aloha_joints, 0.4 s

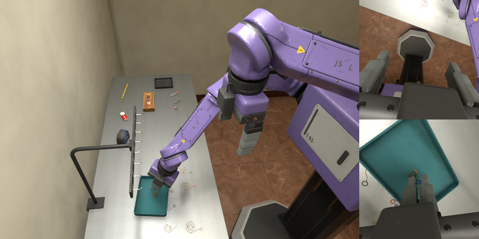R joints 119 -7 12 74 142 33 156, 650 -137 53, 34 -6 -94, 72 -62 30, 9. L joints 156 -5 36 56 35 -126 78, 480 30 493, 0 0 -100, 0 -100 0, 94. Torso joints 739. Camera 689 346 880, -19 -69 -70, -97 25 0
[2.727, -0.091, 0.631, 0.981, 0.607, -2.207, 1.363, 1.00, 2.069, -0.128, 0.202, 1.293, 2.481, 0.575, 2.720, 0.09, 0.739]

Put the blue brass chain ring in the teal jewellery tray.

[2.727, -0.091, 0.631, 0.981, 0.607, -2.208, 1.363, 1.00, 2.007, -0.126, 0.200, 1.247, 2.476, 0.575, 2.716, 0.07, 0.739]
